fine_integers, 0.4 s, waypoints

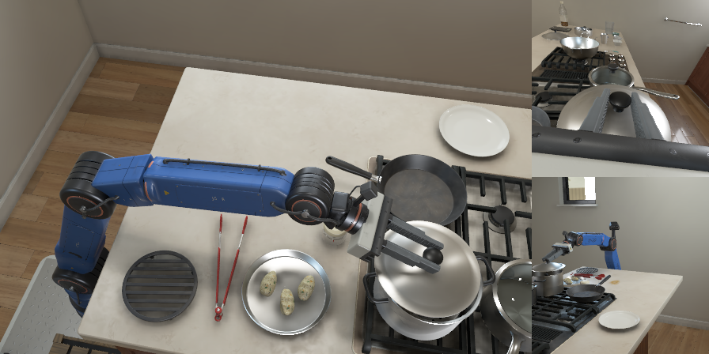R 214 -1022 1146, -14 -93 -34, -99 15 0, 38. Camera -250 -787 2017, 56 12 -82, 19 -98 -1
21410,-102234,114604,13296,-15383,9321,3839

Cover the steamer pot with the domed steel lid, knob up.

20768,-102597,114578,13252,-15366,9296,118
